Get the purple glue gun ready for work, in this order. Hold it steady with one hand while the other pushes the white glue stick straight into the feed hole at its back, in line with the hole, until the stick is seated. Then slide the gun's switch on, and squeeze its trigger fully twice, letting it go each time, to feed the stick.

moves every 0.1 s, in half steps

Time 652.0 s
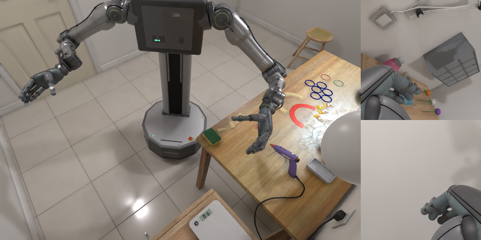C552 R344675420513509401401506488114t518487647i525624648m505625649r485625645l467623622e332690551 L563675367406502466466481592114t518513647i525376648m505376649r485375645l467377622e635700484

R501498502 L501498502
Lm500502500
Li498500500m500523498r500513501l500503501
Li495500500m500552482r500549492l502526508
Li494500499m502564454r502570465l507563495
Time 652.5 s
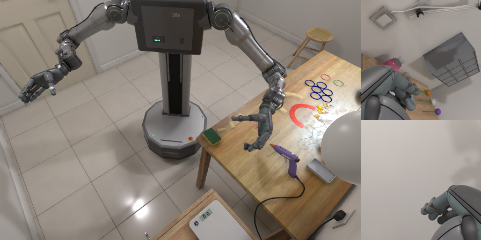C552 R344675420513510401401506488114t518487647i525624648m505625649r485625645l467623622e332690550 L564675367406503466466481592099t518513647i522376648m504415639r485408642l468393628e635700484

Li495500499m503547449r503560437l509572462
Lm502520463r503528444l505546445
Ll502513455
Lm500502492l500498483
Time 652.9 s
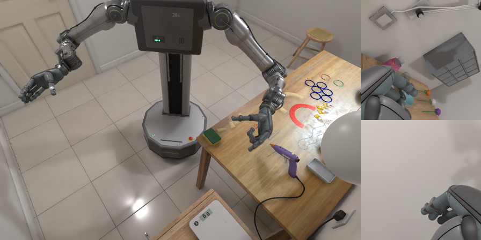C552 R344675420513510401401506488114t518487647i525624648m505625649r485625645l467623622e332690550 L564675367406503466466481592083t518513647i518376647m507448593r488452580l474454575e635699484

Lm500500495r500500498l501500498
Ll501500498
Ri499500500m500494500r500499500
Ri497500500m500466495r500479501l500494503
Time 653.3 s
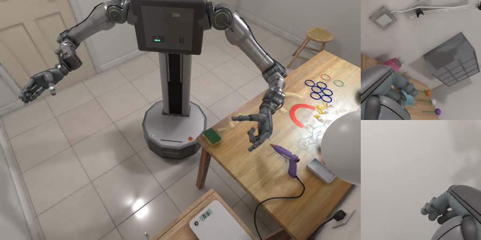C552 R344675420513510401401506488114t518487647i525624648m505621649r485624645l467623622e332690550 L564675367406503466466481592083t518513647i518376647m507448589r488452579l475453572e635700484

Ri495500500m501437470r501444487l503463507 Ll500500498
Ri494500499m502439449r503427452l508430486
Rm503464448r503449439l508432452
Ri498502499m502489468r502480451l504464446
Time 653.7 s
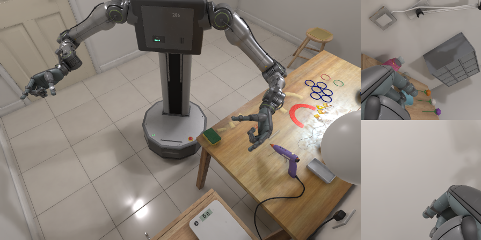C552 R344675420513510401401506488081t518487647i518620649m507553596r488548592l474546595e332690550 L564675367406503466466481592083t518513647i518376647m507448589r488452579l474453571e635700484

Rl501493463
Rl501501490
Rr500500497l501500498
Rt500504501i500499500l500501497 Lt500499500i500504501
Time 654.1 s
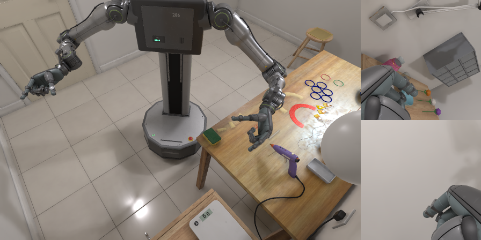C552 R344675420513510401401506488082t518487647i518621649m508552589r488548580l475546574e332690550 L564675367406503466466481592083t518513647i518376647m507448589r488452579l474454571e635700484

R492520482509502504500t500507501i500495500l500501497 L518510515502500495500t500496501i500510502
R483550452522502511500t500510501i500493500 L543526533504498486500t500493501i500513502
R482578426534500516500t500510500i500493499 L565540548507496480500t500491501i500513501
R493588413539496517500t500511500 L574546555508496477500t500489500i500512500
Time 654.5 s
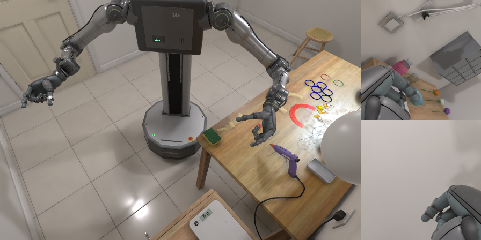C552 R341685411511523403401501489064t518499648i518610650m508552589r488548579l475547571e336698544 L571680372407511464463481591066t518504648i518392649m507448589r488452579l474454571e641695490

R510590410541492516500t500511500i500494499 L575546557510496476500t500489500i500511498
R523588410542486514500t500510500i500492500 L572546556509498475500t500489500i500510493
R540584412541482512500t500510495i500490496 L572546556509498475500t500490499i500510487
R554578411538476511500t500511487i500489490 L574546555509498475500t500490495i501509484
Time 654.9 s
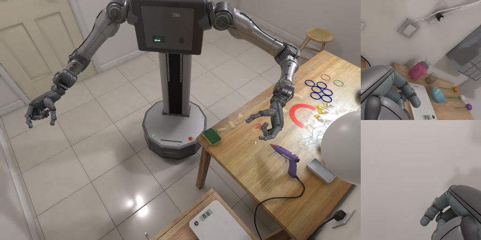C552 R346701396516547413402497480045t518513646i518599647m508552589r488548579l475547571e347711527 L584689381411527464459482589045t518490648i518407639m507448589r488452579l474454571e651682502

R568562412535472510500t500510484i500490485 L574548555510496476500t500489487i502509487
R579542415531468510500t500505489i500495491 L574546555510496476500t501489482i502509493
R590520419528464510500t501504491i501496492 L572546556508496477500t501492485i501510498
R596504422525462509500i501497494 L572546556507498476500t501492492i500505500
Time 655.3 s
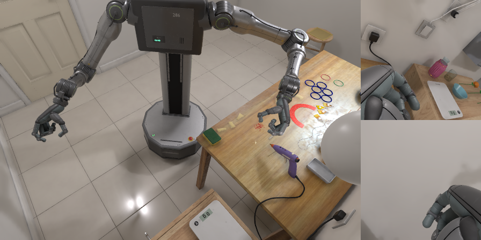C552 R360709381528563428408496461031t519522630i519590633m508552589r488548579l475547571e359717509 L597698390416541463454484587026t520477629i520419630m507448589r488452579l474454571e658667512

R603496425523460508500 L571548554509498475500t501491497i500505500
R609494429520458507500t501500499 L571548554509496475500t501491499i501504500
R615496435516458509500 L569546555510496476500t501493500
R618496440514456508500 L569546555510496476500t500498500i500503500
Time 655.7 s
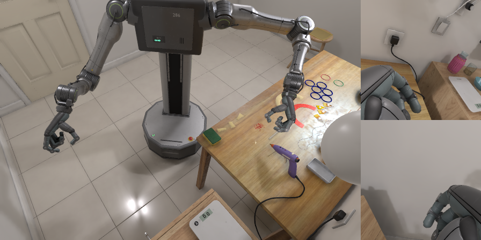C552 R380710369541572444421498439030t520523628i519588630m508552589r488548579l475547571e369717491 L611708399424554464450486585014t521467628i521423630m507448589r488452579l474454571e662653519

R620496445512456509500t499500500 L569546555510496476500t500499500
R622496449509454509500 L569546555509496475500t500499500
R624496452507454508500 L568546556509498475500t500501499i500501499
R625496458504454507500 L568546556509498475500t500497499i501505498m500500498r500500498l500500499
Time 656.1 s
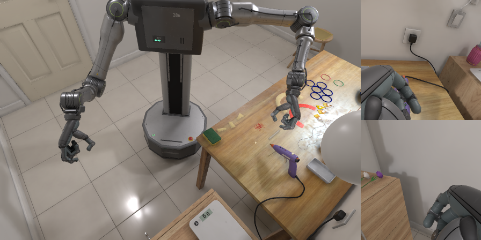C552 R402710360550578461440498420030t519523628i519588630m508552589r488548579l475547571e381715476 L624717408434567466447490584013t520467628i521424629m507448588r488452579l474454571e663643523

R627496462502454508500 L568546556509496475500t500498500i500501500m501500500r500500499l501500500
R628496466499454507500 L569544558509496475500t500498500i500502500m500500499
R629496470498454508500 L569544558510496476500i499498501m500500501r500500501
R630496474495456507500 L569544558510496476500
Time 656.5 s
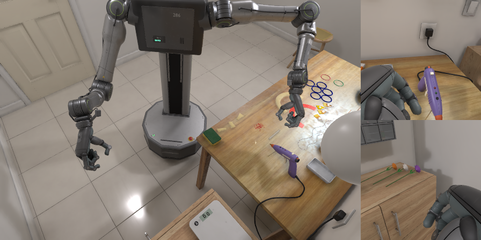C552 R422709355554580474462497408030t519523628i519589630m508552589r488548579l475547571e394713466 L635725416444576468444493582010t521465628i521425629m507448588r488452578l475454571e663637526

R630498479493456508500 L568546556510496476500
R628498484492456507500 L565546556509496475500t500500501i500499500
R628502489490454508500 L557548551508498477500
R629508493489454506500 L552550544507498480500
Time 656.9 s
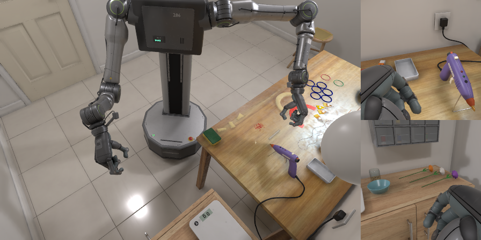C552 R448710351555582488492491401030t519523628i519589630m508552589r488548579l475547571e408711459 L649736426457586471441497581011t520465628i521424630m507448588r488452579l475454571e663638530

R629512498488456507500 L540554535505498484500
R628512500487456505500 L529556528504498486500
R625506504487456505500 L517560518503498489500
R624498509485456506500 L506564511502498492500
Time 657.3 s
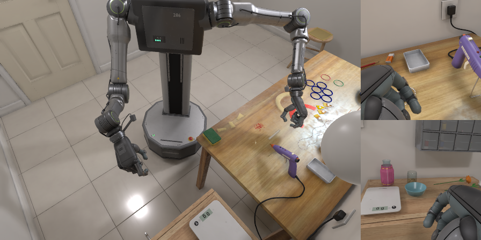C552 R470712351554584497519484403030t519523628i519588630m508552589r488548579l475547571e421708454 L655747430464589473440500580011t520465628i521423630m507448588r488452579l475454571e661650537

R623490512484458504500 L496568502
R622480515481458503500 L488570495
R592480513486468503500 L488554495
R551486511 L489528497
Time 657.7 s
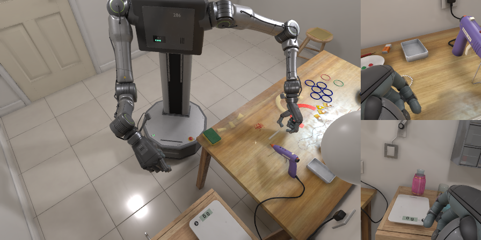C552 R490710353552586501541476412030t519523628i519589630m508552589r488548579l475547571e432704451 L654759429465590473440500580011t520465628i521423630m507448588r488452579l475454571e657669540

R515494506497494499500
hold
hold
hold
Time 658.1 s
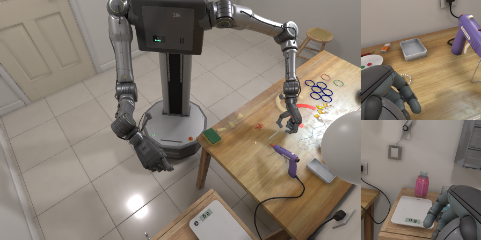C552 R491710353552585501542475413030t519523628i519589630m508552589r488548579l475547571e433703451 L653759429465590473440500580011t520465628i521423630m507448588r488452579l475454571e656671540

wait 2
R497496504 L498494505
hold
R497496504 L498494505
hold
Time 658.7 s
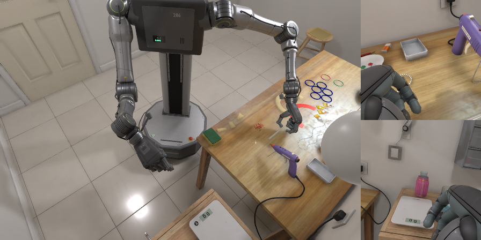C552 R491709353552585501542475413030t519523628i519588630m508552589r488548579l475547571e433703451 L653759429465590473440500580011t520465628i521423630m507448588r488452579l475454571e656670540

hold
L469500497502498499500
L445504491502496499500
L445502491
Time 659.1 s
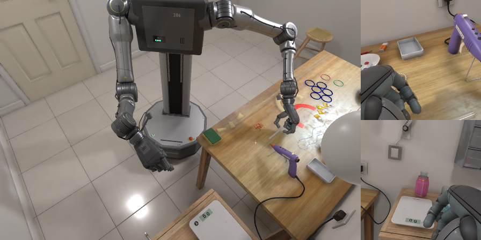C552 R491709353552585501542475413030t519523628i519588630m508552589r488548579l475547571e433703451 L648759428466590474439500579011t520465628i521423630m507448588r488452579l475454571e655672540

L470500496500496500500
hold
hold
hold
hold
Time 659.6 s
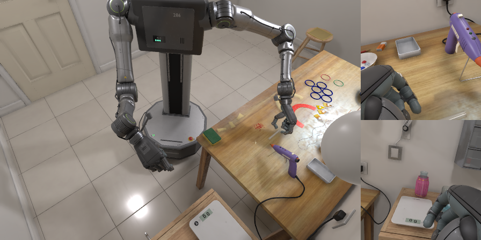C552 R491709353552585501542475413030t519523628i519588630m508552589r488548579l475547571e433703451 L646759428466590473438500578011t520465628i521423630m507448588r488452579l475454571e654675541

hold
L496496502
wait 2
L496500502
L496504502
L496508502
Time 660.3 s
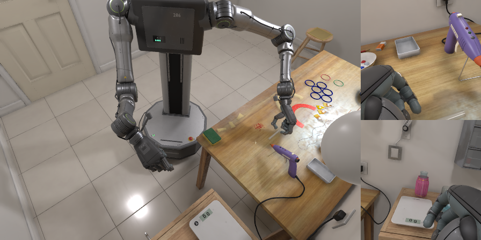C552 R491709353552585501542475413030t519523628i519589630m508552589r488548579l475547571e433703451 L646760428466590473438500578011t520465628i521423630m507448588r488452579l475454571e654676541

L497510504
L497510504
L497510504499500498500
L496510502
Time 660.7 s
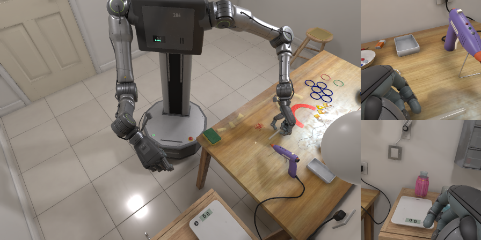C552 R491709353552585501542475413030t519523628i519589630m508552589r488548579l475547571e433703451 L645762428466590473438500578011t520465628i521423630m507448588r488452579l475454571e653678541

L498510501
L499510503
L499510503
L499510503
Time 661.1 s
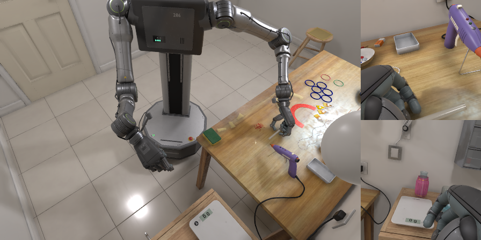C552 R491709353552585501542475413030t519523628i519588630m508552589r488548579l475547571e433703451 L646765428466590473438500578011t520465628i521423630m507448588r488452579l475454571e651681542

L498508501
L498508501
L499496503
hold
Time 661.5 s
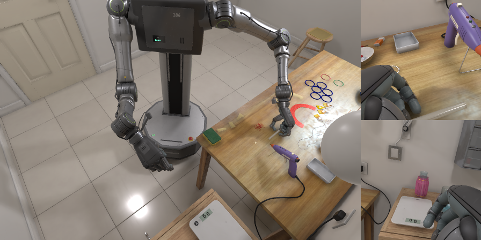C552 R491709354552585501542475413030t519523628i519588630m508552589r488548579l475547571e433703451 L646765428466590473438500578011t521464628i521423630m507448588r488452579l475454571e651682542

hold
hold
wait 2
Lt500498500i500502500
Lt500495500i500505500
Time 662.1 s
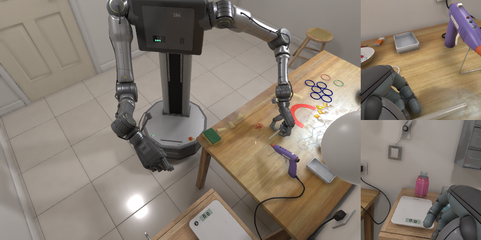C552 R491709353552585501542475413030t519523628i519589630m508552589r488548579l475547571e433703451 L646765428466590473438500578010t521464628i521424630m507448588r488452579l475454571e651682542

hold
Li501505500
Li501505500
Lt500499500i501505500
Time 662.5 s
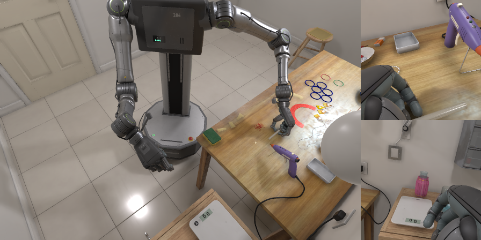C552 R491709353552585501542475413030t519523628i519588630m508552589r488548579l475547571e433703451 L646765428466590473438500578003t521460628i521429630m507448588r488452579l475454571e651682542

Lt500498500i500505500
Lt500496500i500505500
Lt500496500i501505500
L496500502t500500499i500502499
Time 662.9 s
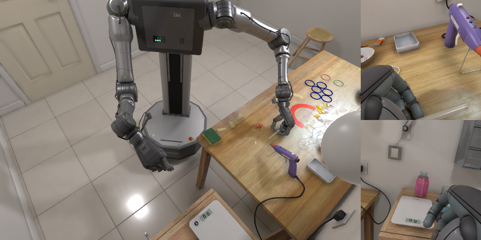C552 R491709353552585501542475413030t519523628i519588630m508552589r488548579l475547571e433703451 L646765428466590473438500578000t521458629i522434631m507448588r488452579l475454571e651682542

L496502502t500498498i500503497m500500497r500499497l500500498
L496504502i500503497m500500496r500500496l500500497
L498504501t500496498i501505498
L499504503t500496499m500500496r500500497l501499497
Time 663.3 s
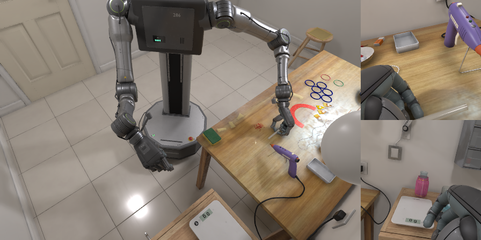C552 R491709353552585501542475413030t519523628i519589630m508552589r488548579l475547571e433703451 L645766428466590473438500578000t521458627i522435629m508448585r488452575l475453568e651682542

L499506503m500500496r500500497l501499497
L499504503m500500496r500500497
Lm500500496r500499497l500500497
hold
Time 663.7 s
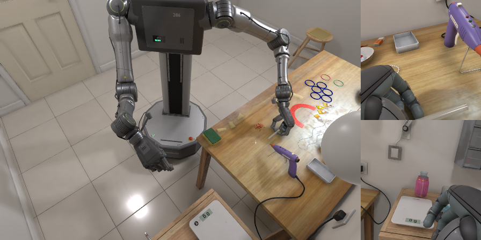C552 R491709353553585501542475413030t519523628i519588630m508552589r488548579l475547571e433703451 L645766428466590473438500578000t521458627i522435629m508448580r488452572l475452565e651683542

L499502503m500499497r500499497l500499498
hold
hold
L498490501t500495499r499498499l500499499
L496476502t500492498i501507497
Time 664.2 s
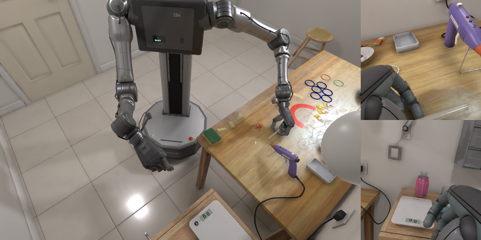C552 R491709353552585501542475413030t519523628i519589630m508552589r488548579l475547571e433703451 L645765428466590473438500578000t521458628i522435630m508447577r488451569l474451563e651682542

L488458502t501492497i501507496m500500499r500499498l500499499
L476442502t501492496i501508496m500499498r500499498l500500499
L455430502500502500500
L436422501t501492496l500500499
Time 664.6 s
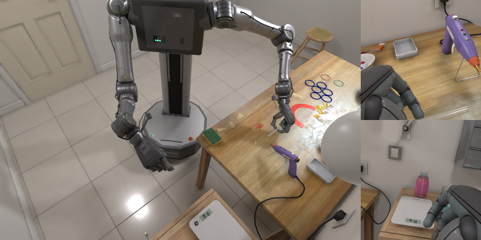C552 R491709353552585501542475413030t519523628i519589630m508552589r488548579l475547571e433703451 L642757428467590473438500578000t520457628i522435630m508446575r488449567l474451561e654674541

L417418498500504500500
L403418498500506500500
L394422494
L391426489501506502500
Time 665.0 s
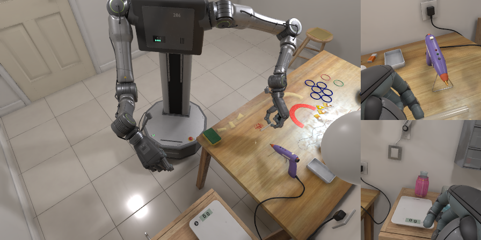C552 R491709353552585501542475413030t519523628i519588630m508552589r488548579l475547571e433703451 L627744427466590474440501580000t520457628i522435630m508446575r488449567l474450561e658665538

L389436477501506502500
L389446465501508502500
L389460452
L388472441498506501500
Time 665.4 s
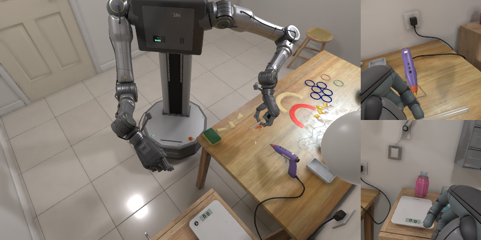C552 R491709353552585501542475413030t519523628i519589630m508552589r488548579l475547571e433703451 L610735423465590475442500581000t520457628i522435630m508446575r488449567l474450561e655676531

L386478435498506501500
L385482428500508500500
L385482428
L384482427500506500500
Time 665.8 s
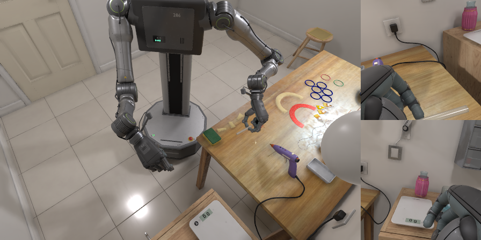C552 R491709353552585501542475413030t519523628i519588630m508552589r488548579l475547571e434703451 L591731411464590476445500583000t520457628i522435630m508446575r488449567l474450561e638705516

L385482428500506500500
L387482427500506500500
L387484427500506500500
L387484427
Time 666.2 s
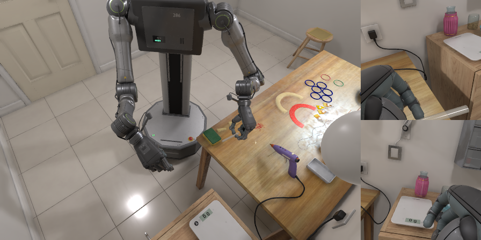C552 R491709353552585501542475413030t519523628i519588630m508552589r488548579l475547571e434703451 L569729397463590478448500586000t520457628i522435630m508446575r488449567l474450561e612725496

L387484427500504500500
L387482427500504500500
L386482430500506500500
L386482430498506501500
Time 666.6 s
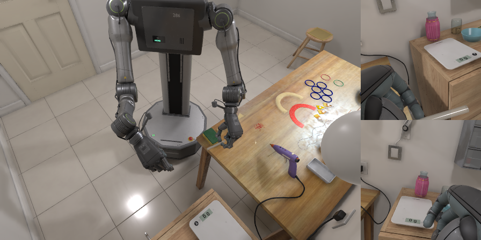C552 R491709353552585501542475413030t519523628i519588630m508552589r488548579l475547571e434703451 L549726384462590479451499587000t520457628i522435630m508446575r488449567l474450561e584732480

L388482429
L387482427498504501500
L387482427499504498500
L387482427499506498500
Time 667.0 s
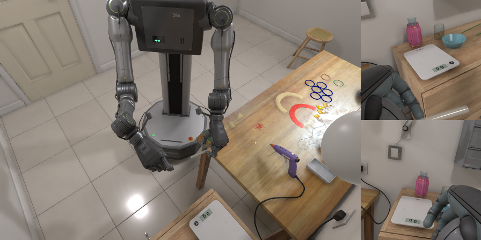C552 R491709353552585501542475413030t519523628i519589630m508552589r488548579l475547571e434703451 L532724373461590480453499588000t520457628i522435630m508446575r488449567l474450561e560731468

L388482429
L394484433498504501500
L425488455
L462492477
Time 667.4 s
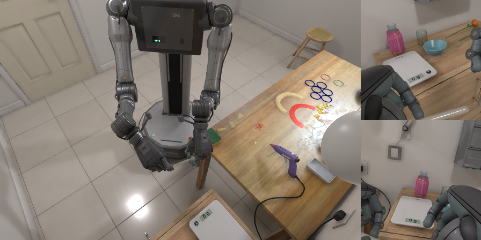C552 R490709353553585501542475413030t519523628i519588630m508552589r488548579l475547571e434703451 L511721360461590482456499590000t520457628i522435630m508446575r488449567l474450561e543725459

L491496496
hold
hold
hold
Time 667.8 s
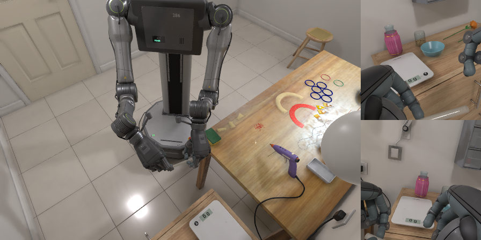C552 R491709353552585501542475413030t519523628i519588630m508552589r488548579l475547571e434703451 L510721359461590481456500590000t520457628i522435630m508446575r488449567l474450561e542724459

hold
L501500502
L503500501
hold
L501498502
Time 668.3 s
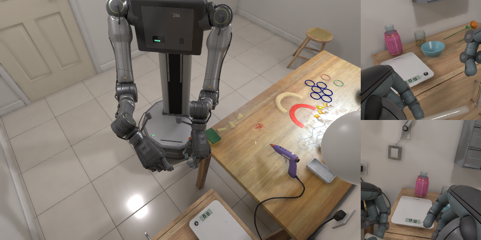C552 R491709353553585501542475413030t519523628i519588630m508552589r488548579l475547571e434703451 L510721359461590481456500590000t520457628i522435630m508446575r488449567l474450561e542724459

hold
hold
R514518504500504500500t500503500i500496500
R527540503498506501500t500505500i500495500
R536554503499508503500
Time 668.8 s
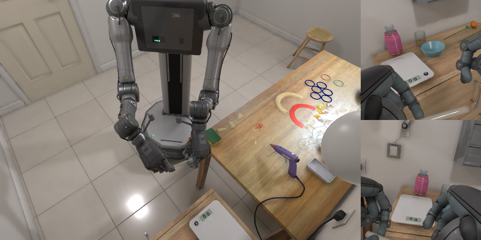C552 R493714353552585500540475412024t519526628i520585630m508552589r488548579l475547571e436705452 L510721359461590481456500590000t520457628i522435630m508446575r488449567l474450561e543724459

R536552503499508503500t501504500i501495500
R531546503t501503500i501495500
R525540504i501495500
R515524503t500503500i500495500
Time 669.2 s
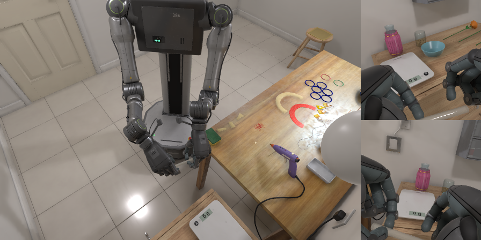C552 R499722353551586498538476411018t520530628i521579630m508552589r488548579l475547571e441707456 L511721359461590481456500590000t520457628i522435630m508446575r488449567l474450561e542724459

Rt500503500i500495500
Rt500503500i500495500
Rt501503500i501495500
Rt501503500i501495500 Lt502492496
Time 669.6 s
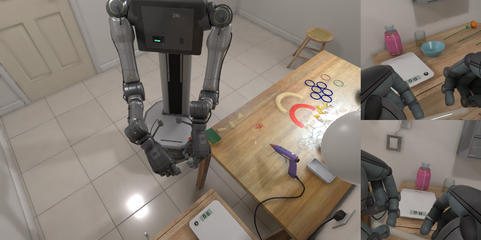C552 R499723353551586498538475411011t521534628i521573630m508552589r488548579l475547571e442707456 L510721359461590481456500590000t520457628i522435630m508446575r488449567l474450561e542724459

R499498503t500503500i500495500
Rt500504500i501495500
Rt500504500i501495500
Rt500504500i501495500
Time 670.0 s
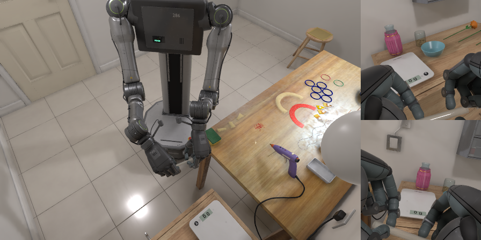C552 R499723353551586498538475411003t521538628i522567630m508552589r488548579l475547571e442707456 L511721359461590481456500590000t521457628i522435630m508446575r488449567l474450561e542724459

Rt500504500i500495500
Rt500504500i499500500
Rt500503498i500496498m500500499r500500499
Rt501512493i502488492m500500497r500500497l500500497
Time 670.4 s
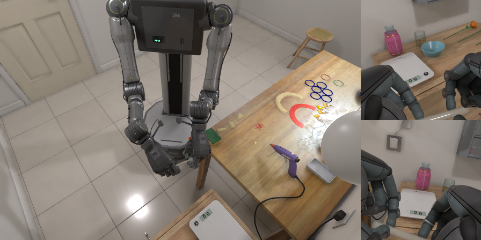C552 R499723353551586498538475411001t521541629i522566630m508552589r488548579l475547571e442707456 L511721359461590481456500590000t521457628i522435630m508446575r488449567l474450561e543724459

Rt502519488i504480486m500500496r500500496l501500497
Rt503521487i505479485m500500496l501501497
Rt503522488i505479486m500500496r500500497l501501497 Lt501494497i501506496
Rt502521489m500500496r500500497l501501497 L499496503t500498499i500502499
